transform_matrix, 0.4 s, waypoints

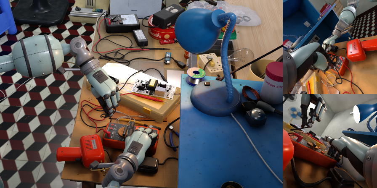R 660 40 35, 67 27 -69, 66 22 72, 0, tips 64 92 85, 23 60 117, 5 63 123, -13 59 118. L 624 172 99, 14 -19 -97, 0 98 -19, 0, tips 15 -38 124, 16 -57 126, 7 -44 68, -10 -41 61. Camera -59 -654 1029, 55 55 -62, 74 -67 6
right matrix: -0.348 0.658 0.668 0.660 0.937 0.222 0.271 0.040 0.030 0.720 -0.694 0.035; gripper: 0.000; thumb: 0.064 0.092 0.085; index: 0.023 0.060 0.117; middle: 0.005 0.063 0.123; ring: -0.013 0.059 0.118
left matrix: -0.990 -0.003 0.138 0.624 -0.030 0.981 -0.191 0.172 -0.134 -0.193 -0.972 0.099; gripper: 0.000; thumb: 0.015 -0.038 0.124; index: 0.016 -0.057 0.126; middle: 0.007 -0.044 0.068; ring: -0.010 -0.041 0.061

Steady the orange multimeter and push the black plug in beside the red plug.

right matrix: -0.346 0.666 0.661 0.660 0.938 0.219 0.270 0.039 0.035 0.713 -0.700 0.030; thumb: 0.063 0.091 0.085; index: 0.022 0.061 0.117; middle: 0.005 0.061 0.123; ring: -0.012 0.056 0.117
left matrix: -0.985 -0.162 0.063 0.628 -0.174 0.889 -0.424 0.173 0.013 -0.429 -0.903 0.098; thumb: 0.016 -0.044 0.123; index: 0.017 -0.051 0.125
